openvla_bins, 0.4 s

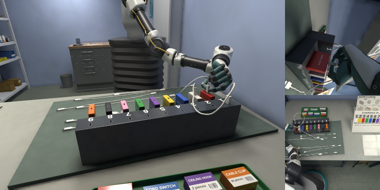R 224 -18 586, -80 58 -15, 34 24 -91, 2, tips 17 35 106, 19 58 109, 7 45 63, -10 43 56, -22 41 51. Base. Camera 347, -2 -92 -39

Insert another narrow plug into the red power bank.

128 128 128 128 128 128 26 128 126 128 127 133 127 128 127 135 128 126 132 128 127 132 128 128 128
